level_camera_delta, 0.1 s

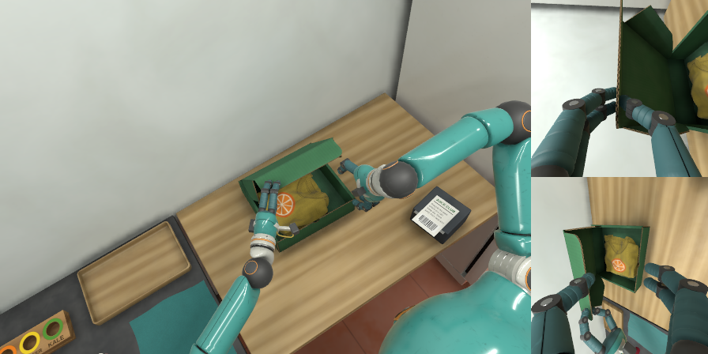R 86 895 542, -31 82 48, 45 57 -68, 69, tips 0 -44 145, 12 43 147, -12 43 147. L -112 911 564, 17 0 98, -1 100 0, 0, tips 0 6 145, 12 -8 146, -12 -7 147. Base. Camera 1189, -12 83 54, 99 15 0

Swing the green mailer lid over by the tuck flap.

R500500500500500500501t500499500i500500500m500500500 L493502506500498500500t500480489i500520490m500520489 B500500500
